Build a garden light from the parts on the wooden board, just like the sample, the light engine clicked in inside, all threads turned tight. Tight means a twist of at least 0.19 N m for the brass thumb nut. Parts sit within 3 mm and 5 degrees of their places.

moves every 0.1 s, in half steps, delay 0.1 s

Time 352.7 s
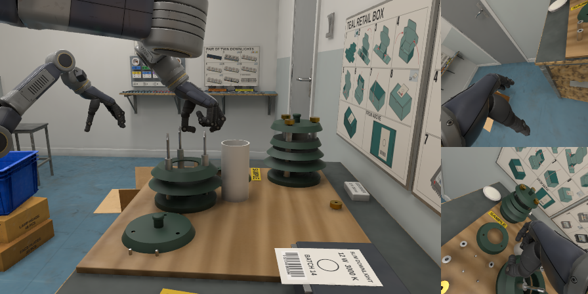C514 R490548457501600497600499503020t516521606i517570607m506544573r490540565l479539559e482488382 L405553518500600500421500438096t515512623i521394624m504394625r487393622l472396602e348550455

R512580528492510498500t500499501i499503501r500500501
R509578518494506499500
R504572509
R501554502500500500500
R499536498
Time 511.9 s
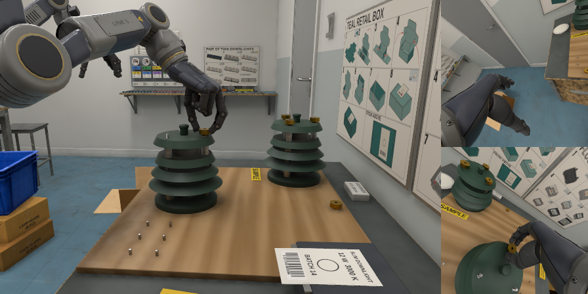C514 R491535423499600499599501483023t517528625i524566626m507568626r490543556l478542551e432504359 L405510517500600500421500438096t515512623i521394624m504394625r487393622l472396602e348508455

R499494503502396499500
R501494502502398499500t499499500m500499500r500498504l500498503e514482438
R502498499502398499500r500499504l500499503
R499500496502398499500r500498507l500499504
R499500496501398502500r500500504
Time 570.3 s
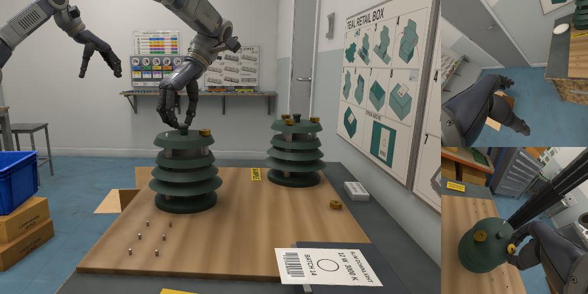C514 R477535437500600500422499438021t515528624i524564626m506564625r490540566l478539559e475465387 L405510518500600500421500438096t515512623i521394624m504394625r487393622l472396602e348508455

R499500498502536499500t501507499i499496499m500498499r500500499l501500499e503504479
R499500498502574499500t502512496i499494498m500496497r500500497l501500497
R498500497500600500500t502514496i499493498m500495498
R498500497500608500500t503514496i499491498m499494498r500500497e490538408
R498500497500608500500r500500497l501501498
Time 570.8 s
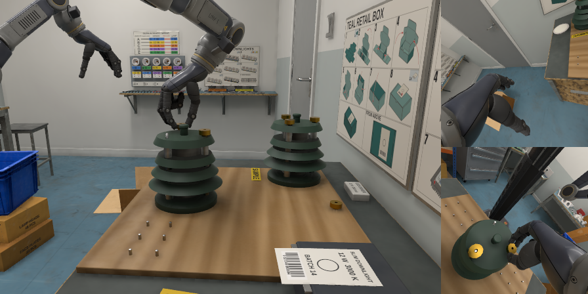C514 R477535437500600500401500484018t514530624i524563625m507563624r490540563l479539557e474470377 L405510518500600500421500438096t515512623i521394624m504394625r487393622l472396602e348508455

R497500495500608500500l501501498
R497500495502608499500r500500497l500501498e451548401
R498500497501608497500
R497502495499608498500t505514496r500501497l500500498
R497502495500608500500
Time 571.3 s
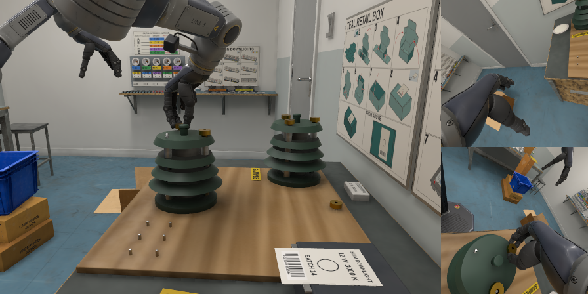C514 R477535437500600499436501577017t513530624i525562626m506562625r490540560l479540554e464482350 L405510518500600500421500438096t515512623i521394624m504394625r487393622l472396602e348508455

R495502496500608500500r500501498l500501498
R495502496499606498500
R494502499499602498500
R494500499499602498500t505513497i498490497r500501499l500501499
R494500499499600498500
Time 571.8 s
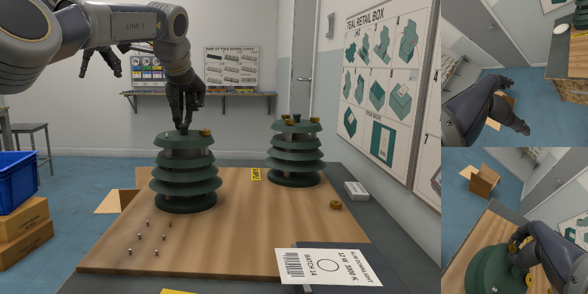C514 R477535437499600500531500595017t514531624i525563626m506563625r490541557l478541552e438498342 L405510517500600500421500438096t515512623i521394624m504394625r487393622l472396602e348508455

R497500499499594498500
R494500499497588499500e456520560
R494502499497582499500e516504535
R496502498497576499500
R496500498497574499500
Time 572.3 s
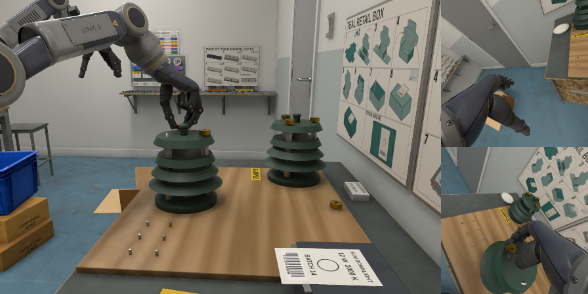C514 R477535437499600501593500536017t514530624i525563626m506562625r490542556l478542551e421506357 L405510518500600500421500438096t515512623i521394624m504394625r487393622l472396602e348508455

R497502499497582499500
R497502499497592499500
R496498501499574498500t504514496i497490497m501496499r499501499
R497498502499536498500e531486532
hold
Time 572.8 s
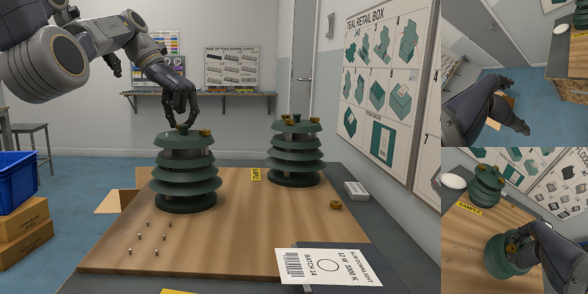C514 R477535437500600500593500463017t515530624i524563626m506562625r490542556l478542551e438502371 L405510518500600500421500438096t515512623i521394624m504394625r487393622l472396602e348508455

hold
hold
Rt502507498i499495498m500498499
R499500498498490501500t499500500i500499500m499500500
R499498498499454503500t500498500i500501500m500502500
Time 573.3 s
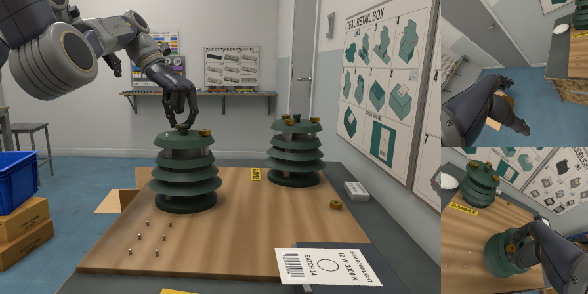C514 R477535437501600500591499459017t515530624i523563626m507562625r490543556l478542551e439502372 L405510517500600500421500438096t515512623i521394624m504394625r487393622l472396602e348508455

R499498498501418502500t500497500i500503500m500503500
R498496497500408500500t500497500i500504500m501504500e425520434
R496494498502410499500t500497500m500503500e423516453
R497496499502412499500i500503500m500502500r500500501
R500494500502412499500t500499500i500501499r500499502l500500503e465502468
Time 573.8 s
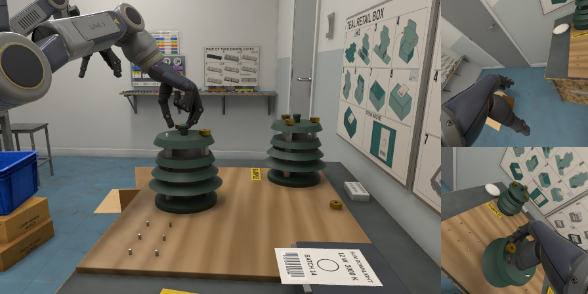C514 R477535436499600499597501525026t515526624i524568626m507566625r490543556l478542551e425506359 L405510517500600500421500438096t515512623i521394624m504394625r487393622l472396602e348508455

R500494500502410499500i500500499m500501500r500498506l501498505
R501500497500406500500l500498503e575468432
R501502494500402500500r500499503l501497504
R500500493500400500500r500500502l501499504
R499500496501400502500t500501500r500500502
